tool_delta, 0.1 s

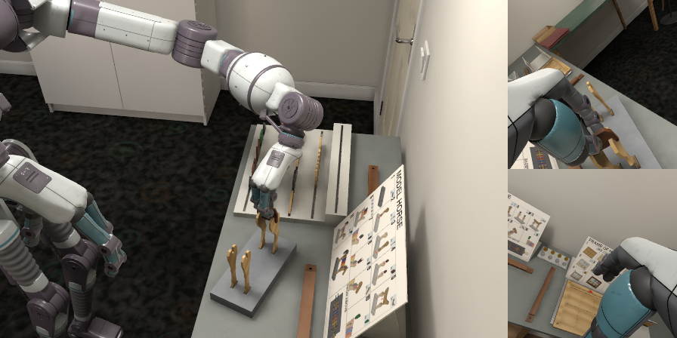R -279 620 551, 1 100 0, 95 -1 -30, 119, tips 21 -14 152, 30 130 154, 6 130 155. L 16 976 995, -3 100 -3, 50 4 87, 0, tips 21 -47 152, 33 -67 155, 8 -67 154. Base. Camera 1152, -1 65 76, 100 2 0

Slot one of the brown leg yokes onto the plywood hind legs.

R500500500t500500500i500500500m500500500 L500500504t504474489i497515494m500513493 B500500500
